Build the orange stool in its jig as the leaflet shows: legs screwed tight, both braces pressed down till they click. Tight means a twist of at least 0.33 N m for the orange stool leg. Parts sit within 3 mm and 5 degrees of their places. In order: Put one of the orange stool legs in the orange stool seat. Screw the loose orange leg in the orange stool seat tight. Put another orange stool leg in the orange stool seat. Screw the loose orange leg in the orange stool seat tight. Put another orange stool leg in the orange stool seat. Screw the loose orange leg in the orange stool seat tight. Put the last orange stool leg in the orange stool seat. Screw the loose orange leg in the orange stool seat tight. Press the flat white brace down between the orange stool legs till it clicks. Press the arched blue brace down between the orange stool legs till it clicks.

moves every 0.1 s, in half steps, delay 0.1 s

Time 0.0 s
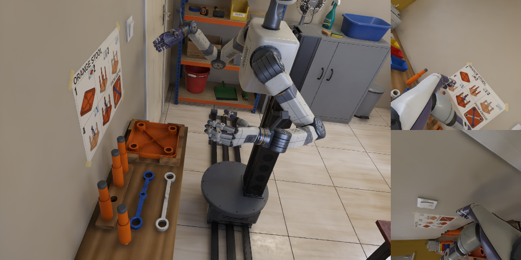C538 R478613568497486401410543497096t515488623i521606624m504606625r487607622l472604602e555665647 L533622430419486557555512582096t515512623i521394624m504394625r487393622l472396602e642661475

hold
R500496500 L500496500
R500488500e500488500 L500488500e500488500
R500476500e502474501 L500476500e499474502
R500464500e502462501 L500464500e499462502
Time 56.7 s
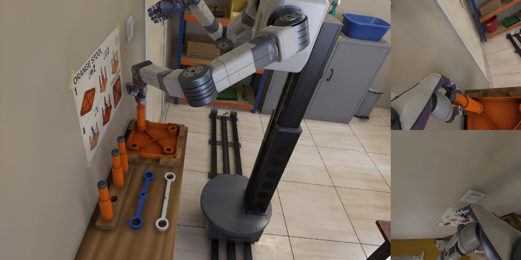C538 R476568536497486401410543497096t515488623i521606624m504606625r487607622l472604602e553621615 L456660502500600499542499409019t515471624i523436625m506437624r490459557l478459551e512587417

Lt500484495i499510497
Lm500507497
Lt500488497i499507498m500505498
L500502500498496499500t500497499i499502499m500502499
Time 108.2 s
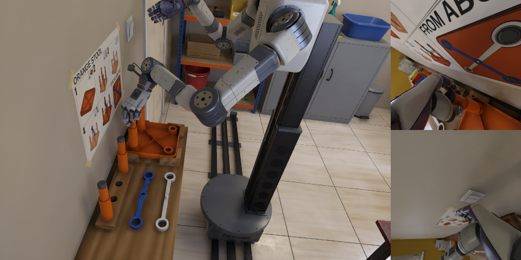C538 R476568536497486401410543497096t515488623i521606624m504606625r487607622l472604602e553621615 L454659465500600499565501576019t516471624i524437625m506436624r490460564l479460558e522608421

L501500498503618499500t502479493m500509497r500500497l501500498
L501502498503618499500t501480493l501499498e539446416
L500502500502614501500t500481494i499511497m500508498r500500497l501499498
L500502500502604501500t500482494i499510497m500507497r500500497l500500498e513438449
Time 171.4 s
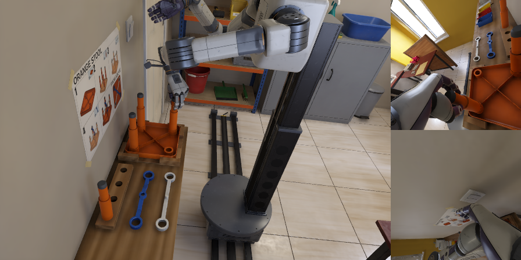C538 R476568536497486401410543497096t515488623i521606624m504606625r487607622l472604602e553621615 L494660500501600500445500583020t515471624i524435625m506437625r490457556l478458551e499579452

L502500501499412502500t500505500i500495500m500495500e508518465
L498500499500390500500t500505500i500494500m500493500r500501502l500500502
L498500499500386500500i500497500r500502506l501502505e516518434
L499500497500382500500m501497500r500501505l501503505
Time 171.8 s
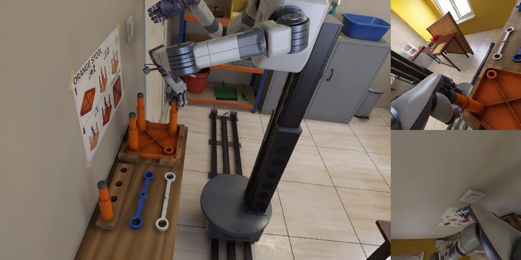C538 R476568536497486401410543497096t515488623i521606624m504606625r487607622l472604602e553621615 L494660500500600500416500554028t515475624i524431625m505433625r490457556l478458551e500583446

L501500498500382500500r500503504l501502505e528514410
L499500497500382500500r500502504l500500503
L498500499502384501500l500500502e542506402
L500500500502382501500l500500502
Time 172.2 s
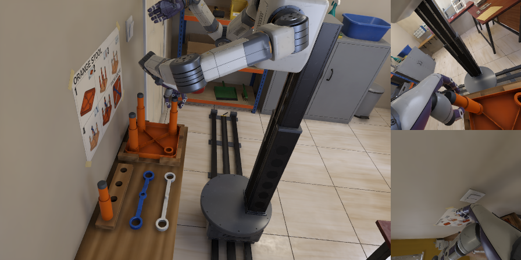C538 R476568536497486401410543497096t515488623i521606624m504606625r487607622l472604602e553621615 L494660500500600499406500465034t515478624i524429625m506429625r490461563l479461558e506586429

L500498500502386501500r500499501
L500498500502394501500r500499501e545488422
L500498500502404501500r500499501
L500498500502414501500
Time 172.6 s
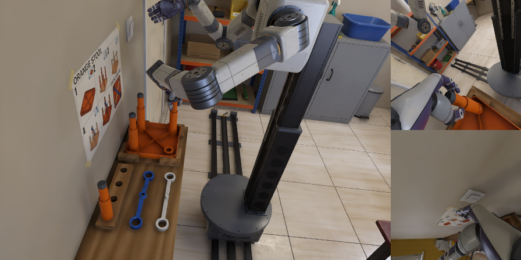C538 R476568536497486401410543497096t515488623i521606624m504606625r487607622l472604602e553621615 L494660500501600499461500408034t515478624i524429625m506429625r490460565l478461559e515585411

L502500501502420501500r500500501e534506461
L504498501502422501500e547538467
L504500501500420500500e565578478
L502500501500412500500e578604493
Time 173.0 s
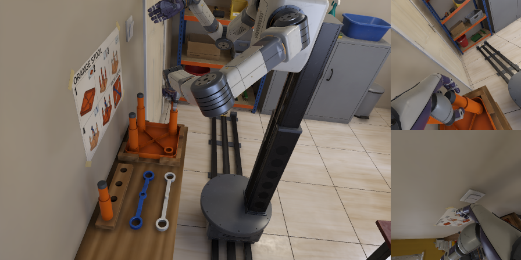C538 R476568536497486401410543497096t515488623i521606624m504606625r487607622l472604602e553621615 L494660500501600500511500401034t515478624i524429625m506429625r490460566l478461560e522587403

L500500500499400502500
L498498499499390502500
L496498501497386501500
L497500501497384501500
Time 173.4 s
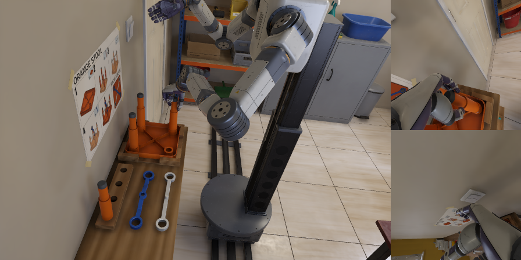C538 R476568536497486401410543497096t515488623i521606624m504606625r487607622l472604602e553621615 L494660500501600501576500435034t515478624i524429625m506429625r490460566l478461560e536606404

L499500502497382501500
L502500501497382501500
L504500501498388499500e508564619
L504500501496426499500
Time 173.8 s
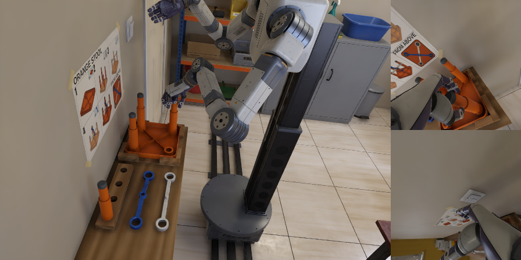C538 R476568536497486401410543497096t515488623i521606624m504606625r487607622l472604602e553621615 L494660500500600502599500513034t515478624i524429625m506429625r490460566l478461560e542624423

L502500501496470499500
hold
hold
hold
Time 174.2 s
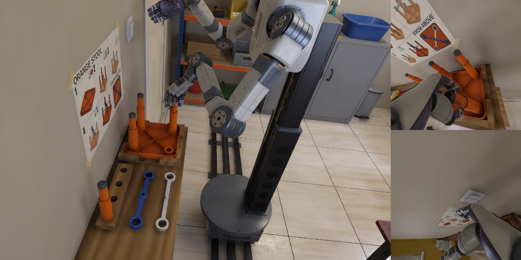C538 R476568536497486401410543497096t515488623i521606624m504606625r487607622l472604602e553621615 L494660500500600501589499545034t515478624i524429625m506429625r490460566l478461560e542629433

Lt500490500i500509500m500510500
L499500502500502500500t500489500i500510500
Lt500497500i499500500m500501500
L500500500500502500500t502488497i499503499m500504498r500500498l501500498
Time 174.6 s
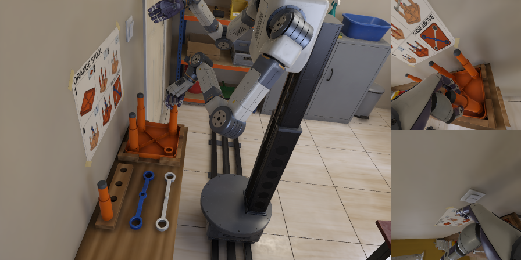C538 R476568536497486401410543497096t515488623i521606624m504606625r487607622l472604602e553621615 L494660500500600500590499544021t515472624i524435625m506435626r490460566l478461560e542629433

L501500498500502500500t503476491i498510497m499510495r500500497
L501500498500510500500t504470487i498515495m499515493l501500497
L498502499500542500500t503472488r500500497
L498502499500576500500t503471488i498516495m500515494r500500497l500500498
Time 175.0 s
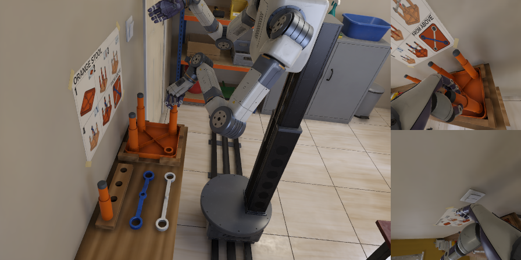C538 R476568536497486401410543497096t515488623i521606624m504606625r487607622l472604602e553621615 L494660500500600501591499543019t515469624i523435625m506435625r490460564l479461558e542629432

L499502497500594500500r500500497l500500498e489442401
L499504497502594501500t502471488r500500497l500500498
L501504498502562501500r500500497l501499498
hold
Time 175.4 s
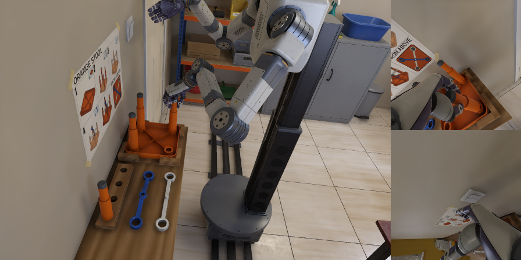C538 R476568536497486401410543497096t515488623i521606624m504606625r487607622l472604602e553621615 L494660500500600500599500483018t518469624i523435625m507437624r490460560l479461555e540619415

Lt497472489m499512495r500499498l500499498
hold
Lt496473489i499515495l500499498
L502504501501526498500t497471488i499516494m500513494r499499499
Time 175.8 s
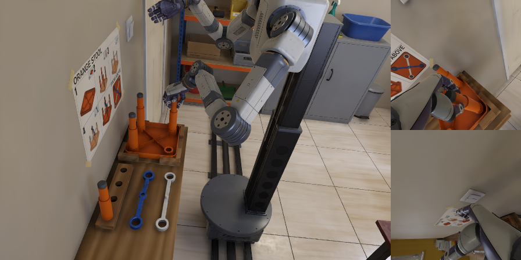C538 R476568536497486401410543497096t515488623i521606624m504606625r487607622l472604602e553621615 L494660500500600500596500473018t519469624i523435625m506437625r491460558l479459552e540616412

L501506503501570498500
L500504500500576500500
L500504500502546501500t495471488r500499499l500500499
hold
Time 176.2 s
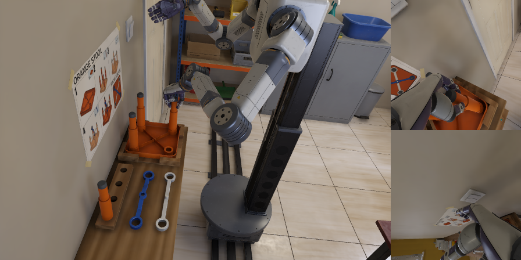C538 R476568536497486401410543497096t515488623i521606624m504606625r487607622l472604602e553621615 L494660500500600500582500442018t521469624i524434625m506438624r490459557l479459551e538609406

L503504503501504498500t490471487i498518494m500511495r500498499
hold
hold
L503506503501540498500t489471487e479466487
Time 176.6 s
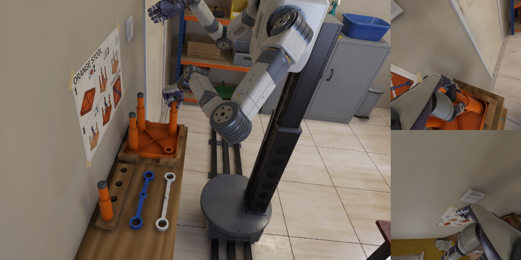C538 R476568536497486401410543497096t515488623i521606624m504606625r487607622l472604602e553621615 L494660500500600500578500437017t522469624i524434625m506438624r490457556l478459550e538608404

L501506503499578497500
L500504500501572498500
L502504501503538499500t487471487
Lt484471487m500509496
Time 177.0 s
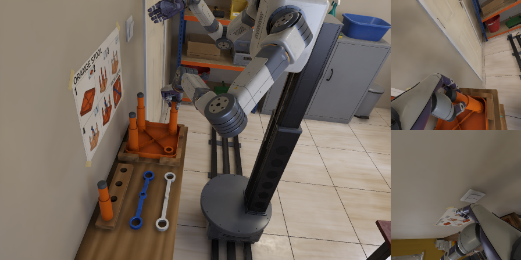C538 R476568536497486401410543497096t515488623i521606624m504606625r487607622l472604602e553621615 L493660499500600500551500414016t524468623i524434625m506440624r490457556l478459550e532599402

hold
hold
hold
L503504503500536500500
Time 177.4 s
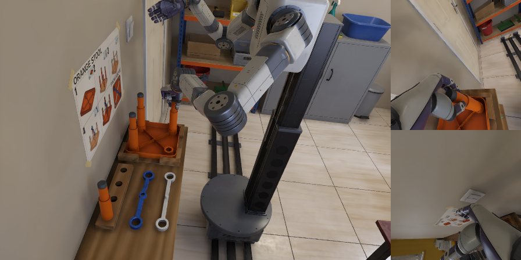C538 R476568536497486401410543497096t515488623i521606624m504606625r487607622l472604602e553621615 L493660499500600500547500412016t524468623i524434625m505440624r490457556l478459550e532598401

L503504503500562500500
L503504503501552498500
L505502504
hold
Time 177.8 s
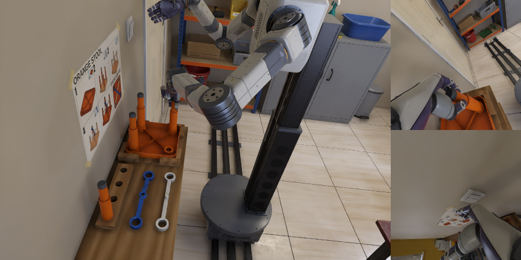C538 R476568536497486401410543497096t515488623i521606624m504606625r487607622l472604602e553621615 L493660499500600501522501402013t528466623i524433625m504442623r490457556l478459550e527593402

hold
Lt488487495i499511497m501503498
L507502504499498497500t500501500i500501500m500500499
L509502505499468497500t500502500i500498500m500498500e530540498
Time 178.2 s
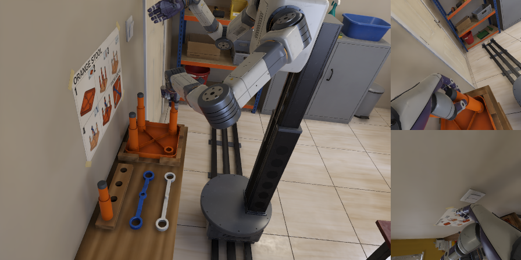C538 R476568536497486401410543497096t515488623i521606624m504606625r487607622l472604602e553621615 L493660499500600501520501402013t529465623i524433625m504442623r490457556l478459550e527593402

L509502503499434497500t499504500i500496500m500495500e559574501
L508502501500410500500t495511501i500489500m500485502r500501502l500501501e566584510
L506500502500400500500t490521501i500485500m501476502r500503503l500501503e556582528
L501500503499390502500t489517501i500491500m501476501r500501505l501502506
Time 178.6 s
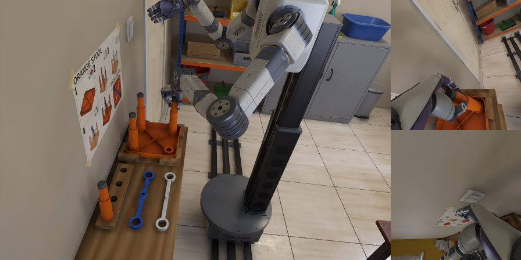C538 R476568536497486401410543497096t515488623i521606624m504606625r487607622l472604602e553621615 L494661499501600500556499417024t528471623i524427625m504437623r490457556l478459551e536604402

L497498503499384502500i500497500m502488501r500501503l500500504
L496498501499382502500t495502500m502499500r500499505l500501503e527586594
L498498499497382501500r500501505l500500502
L500488500497402501500m500503500
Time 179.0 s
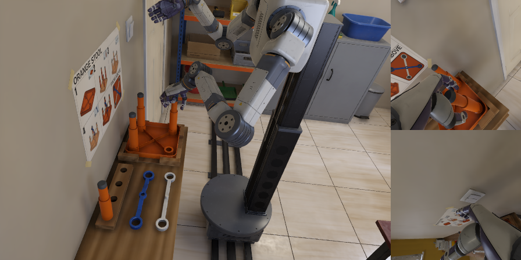C538 R476568536497486401410543497096t515488623i521606624m504606625r487607622l472604602e553621615 L494661500501600501598499481055t517488624i524418625m506416625r490459561l478460556e544622415

L502470501497448501500r500500502l501500502
L497452490499478502500r500500501e485500518
L493446472502488505500l500500502e488488485
L487456445508486507500
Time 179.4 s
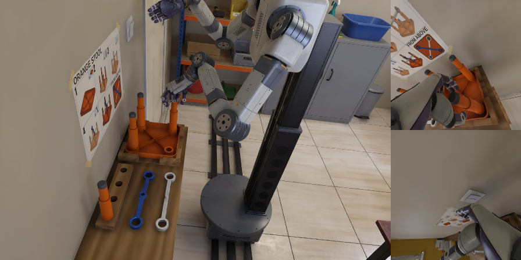C538 R476568536497486401410543497096t515488623i521606624m504606625r487607622l472604602e553621615 L494655499500600501597500525054t516488624i524419625m506419625r490459566l479461558e544629429

L480484415511482512500l500500501
L478508397514476515500
L476518390516474516500e561468407
L476516390516474516500e560460411
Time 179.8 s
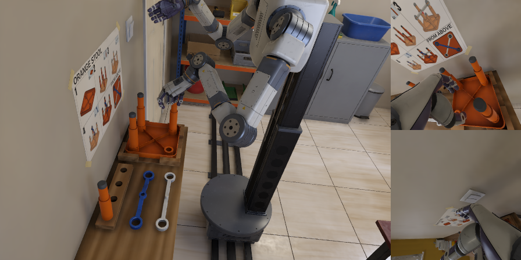C538 R476568536497486401410543497096t515488623i521606624m504606625r487607622l472604602e553621615 L490651484492599507593505538054t516488624i524419625m506419625r490460566l478461559e550625416

L476516390516476516500e559456419
L476518390516474516500e561454426
L477518393515474518500e555454438
L477518393515474518500e550452445
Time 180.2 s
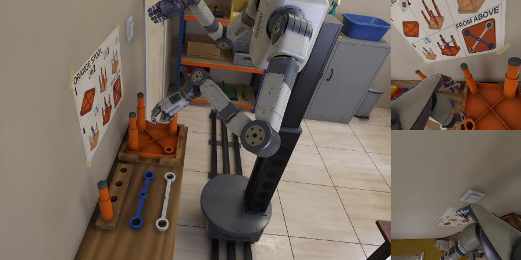C538 R476568536497486401410543497096t515488623i521606624m504606625r487607622l472604602e553621615 L484654462479596516583509554054t516488624i524419625m506419625r490460566l478461559e563616399

L476518390516474516500e544452452
L476516390514474515500e539454460
L475518392514474515500e534460467
L477518393516474516500e532466475
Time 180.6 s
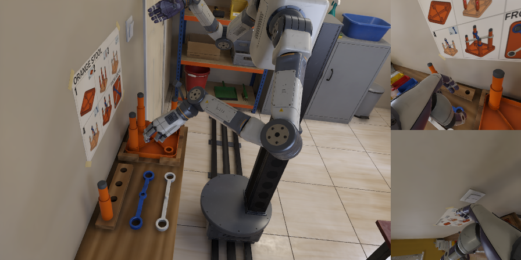C538 R476568536497486401410543497096t515488623i521606624m504606625r487607622l472604602e553621615 L479658440465591521571511570054t516488624i524419625m506419625r490460566l478461559e572606388

L477518393516474516500e527474482
L475518392515474518500e523480487
L475518392513474517500
L477518393514474515500
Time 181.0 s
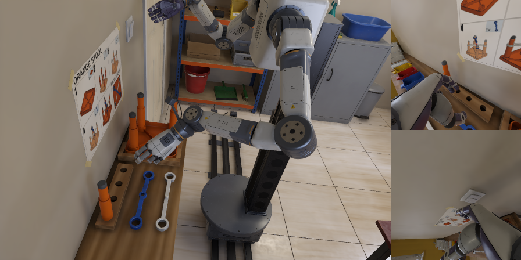C538 R476568536497486401410543497096t515488623i521606624m504606625r487607622l472604602e553621615 L473661418450583524555510583054t516488624i524419625m506419625r490460566l478461559e578600384

L477518395516474516500
L476520397516474516500e508514507
L476520397514474515500e501518511
L471522406512476515500e492528518
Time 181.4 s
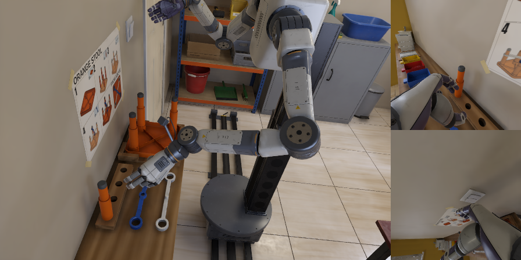C538 R476568536497486401410543497096t515488623i521606624m504606625r487607622l472604602e553621615 L468664398439576523541506591054t516488624i524419625m506419625r490460566l478461559e581601384

L466528425511480512500
L464530450508486509500
L466526476504492506500
L476520496
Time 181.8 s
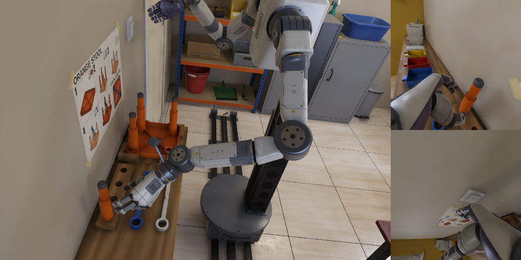C538 R476568536497486401410543497096t515488623i521606624m504606625r487607622l472604602e553621615 L460670379428567519525500597054t516488624i524419625m506419625r490460566l478461559e578608389

L487512502500498500500
hold
hold
L500500500
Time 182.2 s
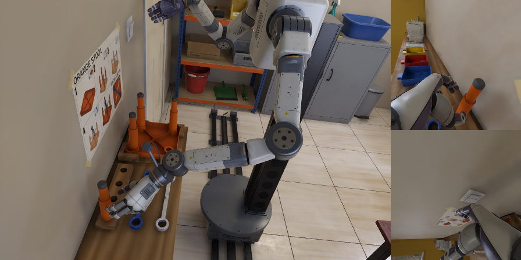C538 R476568536497486401410543497096t515488623i521606624m504606625r487607622l472604602e553621615 L457673378427566518523499597054t516488624i524419625m506419625r490460566l478461559e574611392

hold
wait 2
L488510504
L477520507
L468528508
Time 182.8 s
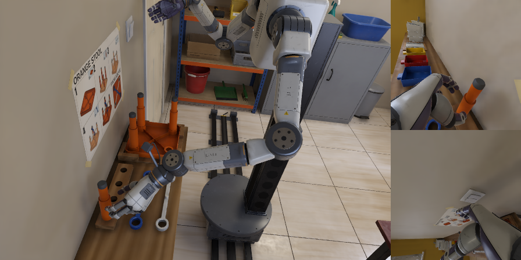C538 R476568536497486401410543497096t515488623i521606624m504606625r487607622l472604602e553621615 L456673379427566518523500597054t516488624i524419625m506419625r490460566l478461559e574612393

L466526507
L470524507
L479518506
L489510502
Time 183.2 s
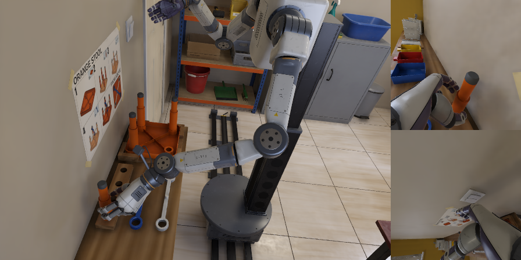C538 R476568536497486401410543497096t515488623i521606624m504606625r487607622l472604602e553621615 L449679380427566518524499597054t516488624i524419625m506419625r490460566l478461559e567617398

L495504502
hold
hold
hold
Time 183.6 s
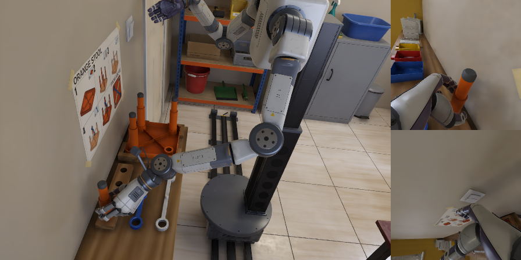C538 R476568536497486401410543497096t515488623i521606624m504606625r487607622l472604602e553621615 L448680381427566518524500597054t516488624i524419625m506419625r490460566l478461559e565618400

Lt499495500i500505500m500505500
hold
Lt500495500i500505500m500505500
Lt500496500i500505500m500505500
Lt500497500i500505500m500505500
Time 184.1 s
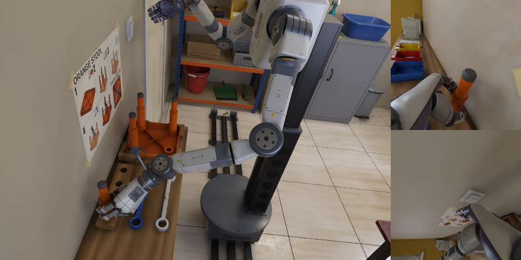C538 R476568536497486401410543497096t515488623i521606624m504606625r487607622l472604602e553621615 L448680381427566518523500597043t515483624i524424626m506424625r490460566l478461559e565618400

Lt500497500i500505500m500505500
Lt500497500i500506500m500505500
Lt500496500i500506500m500505500
Lt500496500i500506500m500505500
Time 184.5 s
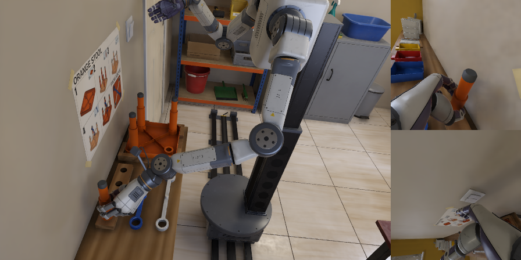C538 R476568536497486401410543497096t515488623i521606624m504606625r487607622l472604602e553621615 L448680381427566518523500597034t515479624i524430626m506430625r490460566l478461559e565618400

Lt500501500i500501500m500501500
Lt501492499i499504499m500503499r500500499l501500499
Lt501483497i499507498m500507497r500500497l501500497
Lt502477494i498510497m500510496
Lr500500497l501500497
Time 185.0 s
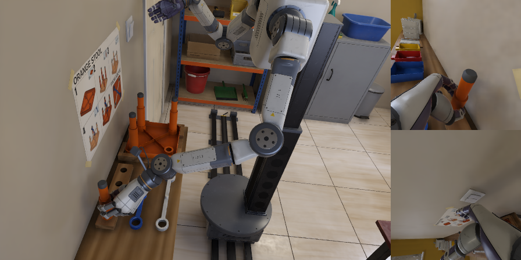C538 R476568536497486401410543497096t515488623i521606624m504606625r487607622l472604602e553621615 L448680381427566518523500597031t515479624i524433626m506432626r490460565l479461559e565618400

Lt501478494i498512497m500511496r500500497l501500498
Ll500500498
Lr500500497l500500498
hold
Lr500499497l500499498
L500498500
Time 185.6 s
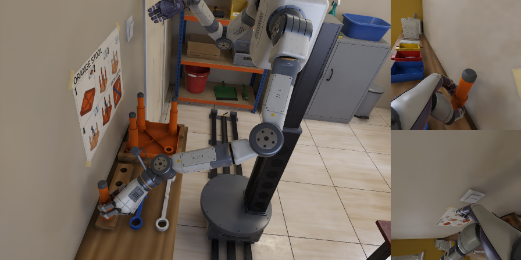C538 R476568536497486401410543497096t515488623i521606624m504606625r487607622l472604602e553621615 L448680381427566518523500597029t515477624i524434626m506432625r490460560l479461554e565618400

L500478500e503486484
L502456501t502478494r499499498l500499498e510474472
L509438511499502502500e521466463
L522434529e532466462
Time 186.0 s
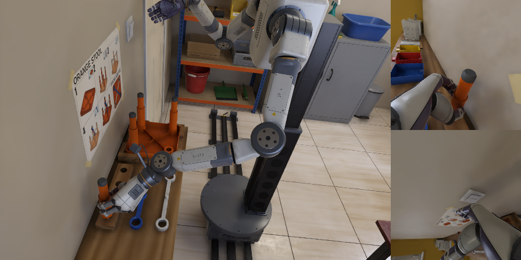C538 R476568536497486401410543497096t515488623i521606624m504606625r487607622l472604602e553621615 L448677381427566518523500597029t515477624i524434626m506432625r490459558l479460552e566616397

L541452554500504500500r500498499l500499500e543478472
L556478578500506500500e551492486
L566494590500506500500e554502497
L568498593500506500500e552506503
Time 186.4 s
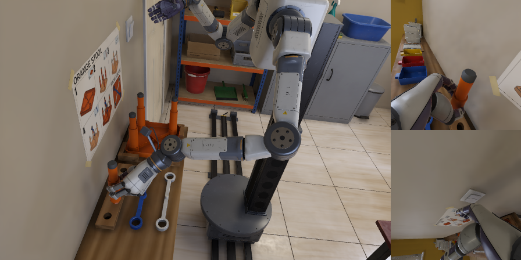C538 R476568536497486401410543497096t515488623i521606624m504606625r487607622l472604602e553621615 L454666389427566519525500597029t515477624i524434626m506432625r490457556l478458551e575611391

L568500593500508500500e550508509
L566500590500508500500e547510512
L566498590500506500500e546512514
L566498590502506501500e543516517
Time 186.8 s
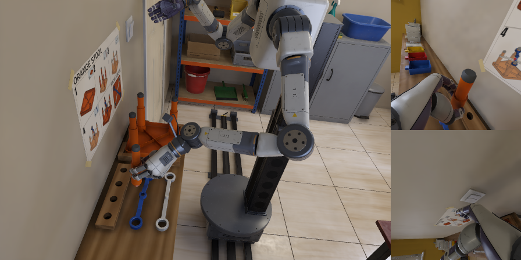C538 R476568536497486401410543497096t515488623i521606624m504606625r487607622l472604602e553621615 L470666410428566522530500595029t515477624i524434626m506432625r490457556l478458551e585612393

L568498593502506501500e544516521
L568500593500508500500e542518525
L568500593500508500500e541520529
L563500587500506500500e538520530
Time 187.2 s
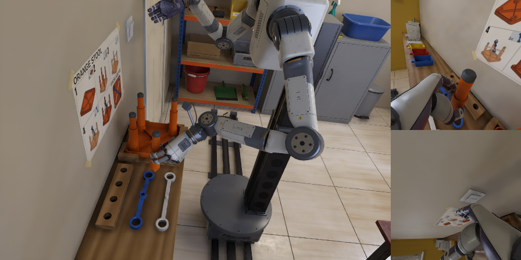C538 R476568536497486401410543497096t515488623i521606624m504606625r487607622l472604602e553621615 L484665429429566526534500594029t515477624i524434626m506432625r490457556l478458551e594616397

L558498579500506500500e534518531
L549498567e530516529
L539500553500504500500e524512523
L527500539e516508516
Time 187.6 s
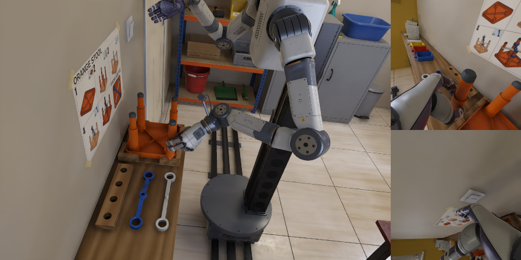C538 R476568536497486401410543497096t515488623i521606624m504606625r487607622l472604602e553621615 L496665445431566528538500593029t515477624i524434626m506432625r490457556l478458551e601620403

L514502520e510504508
L506500508
L501500503502502501500
hold
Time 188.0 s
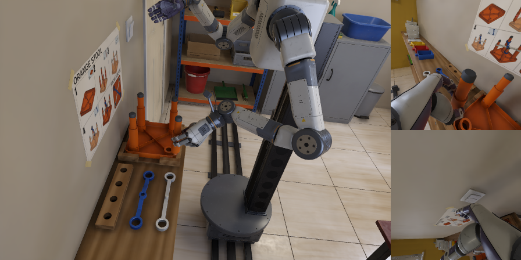C538 R476568536497486401410543497096t515488623i521606624m504606625r487607622l472604602e553621615 L500665451431566529539500592029t515477624i524434626m506432625r490457556l478458551e603621406

hold
L494500506
L489502513
L484504522501500498500
